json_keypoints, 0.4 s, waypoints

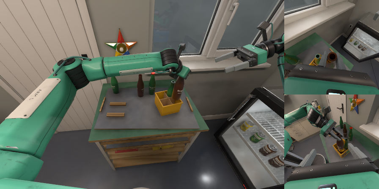R 626 -304 398, 3 87 -49, 99 -9 -11, 110. L 683 -166 297, 55 -52 -65, -69 -73 0, 27. Camera 140 6 635, 73 7 -68, 10 -100 0
{"right": {"points": [622.8, -409.1, 456.7, 562.1, -298.3, 405.0, 690.8, -310.4, 391.3]}, "left": {"points": [617.0, -103.4, 374.4, 667.2, -183.2, 296.6, 699.3, -149.3, 296.5]}}

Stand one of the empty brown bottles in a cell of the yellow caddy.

{"right": {"points": [622.8, -408.9, 456.7, 562.1, -298.2, 404.9, 690.8, -310.4, 391.2]}, "left": {"points": [615.3, -102.9, 324.6, 674.5, -173.2, 246.8, 688.6, -158.3, 246.8]}}
